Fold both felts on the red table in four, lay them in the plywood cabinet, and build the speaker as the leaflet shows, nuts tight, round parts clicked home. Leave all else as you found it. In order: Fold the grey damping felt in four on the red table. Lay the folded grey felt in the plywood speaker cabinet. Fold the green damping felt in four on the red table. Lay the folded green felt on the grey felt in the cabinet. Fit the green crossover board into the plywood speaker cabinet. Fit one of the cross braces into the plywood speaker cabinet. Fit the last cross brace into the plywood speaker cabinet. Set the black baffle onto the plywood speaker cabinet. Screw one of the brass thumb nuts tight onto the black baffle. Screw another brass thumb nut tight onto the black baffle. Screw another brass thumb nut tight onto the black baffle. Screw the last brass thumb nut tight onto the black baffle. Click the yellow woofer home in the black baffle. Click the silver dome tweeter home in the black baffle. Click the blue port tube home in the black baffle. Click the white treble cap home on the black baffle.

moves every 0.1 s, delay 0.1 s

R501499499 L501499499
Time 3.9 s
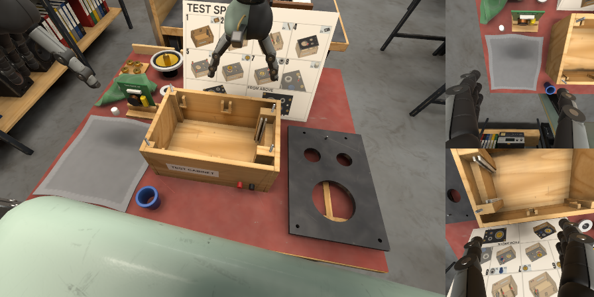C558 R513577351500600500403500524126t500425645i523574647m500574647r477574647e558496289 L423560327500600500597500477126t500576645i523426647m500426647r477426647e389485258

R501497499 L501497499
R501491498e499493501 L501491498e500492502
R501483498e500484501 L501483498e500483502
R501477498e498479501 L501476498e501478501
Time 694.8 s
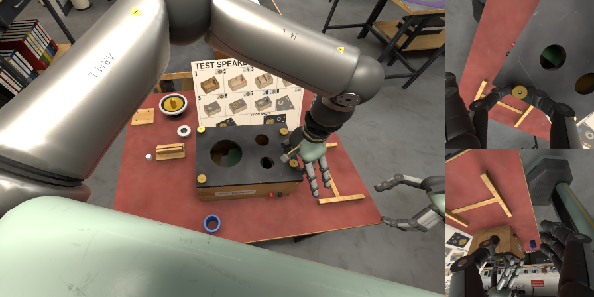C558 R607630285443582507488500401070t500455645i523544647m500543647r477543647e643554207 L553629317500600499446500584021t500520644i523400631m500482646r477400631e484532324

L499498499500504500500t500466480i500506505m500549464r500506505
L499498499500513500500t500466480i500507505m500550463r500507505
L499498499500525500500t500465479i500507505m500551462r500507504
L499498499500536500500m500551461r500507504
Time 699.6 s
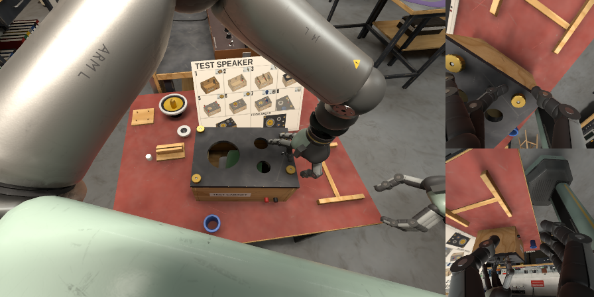C558 R607630285443582507488500401070t500455645i523544647m500543647r477543647e643554207 L555629314500600500552500414039t500529645i523397629m500473646r477398629e490517315

L491499495
L492499495
L492500495
L494501496
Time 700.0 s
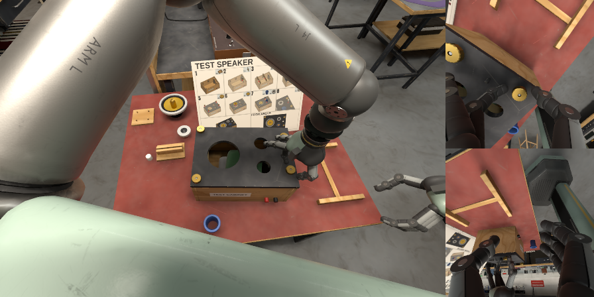C558 R607630285443582507488500401070t500455645i523544647m500543647r477543647e643554207 L552629312500600500552500414039t500529645i523397629m500473646r477398629e487516316

L497500498
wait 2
Lt500498500m500502500
L498500499t500495500m500505500
Lt500492500m500508500
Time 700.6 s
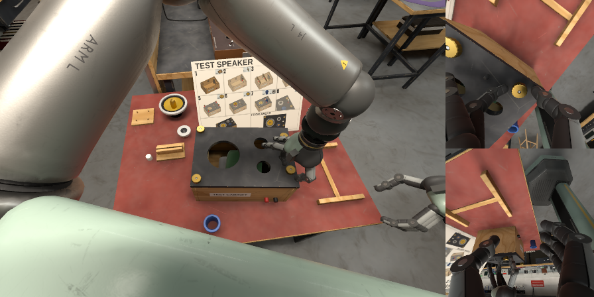C558 R607630285443582507488500401070t500455645i523544647m500543647r477543647e643554207 L550629312500600500552500414038t500529645i523397629m500473646r477398629e486516316

Lt500489500m500510500
Lt500494500m500504500
Lt500490496i500503502m500517493r500502502
Lt500475487i500505504m500539477r500504503
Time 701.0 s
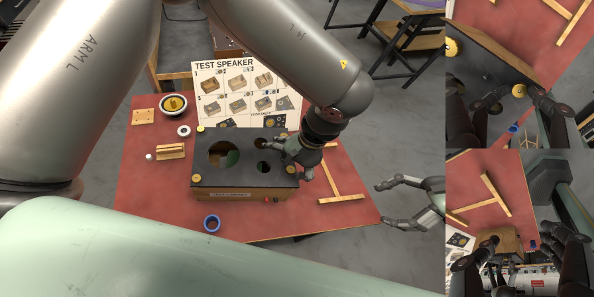C558 R607630285443582507488500401070t500455645i523544647m500543647r477543647e643554207 L550629312500600500552500414024t500521645i523397629m500480647r477398629e486516316

Lt500463477i500506505m500552458r500506505
Lt500463476i500506505m500552457r500506505
L499499499500503500500t500462476i500506505m500553457r500506505
L498499499500507500500i500507505r500507505
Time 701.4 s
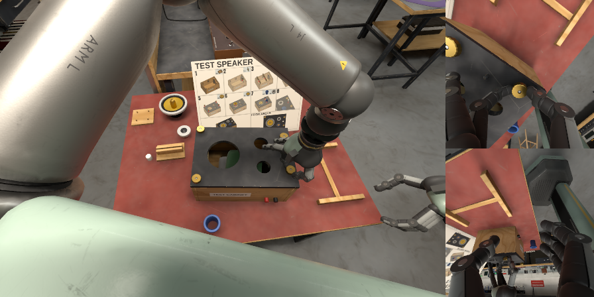C558 R607630285443582507488500401070t500455645i523544647m500543647r477543647e643554207 L550630312500600500552500414019t500519643i523403634m500482645r477403633e486516316

L498498500500510500500i500507504r500507504
L498498500500512500500i500507504r500507504
L498499499500511500500i500507504r500507504
L498499499500509500500i500507504r500506503
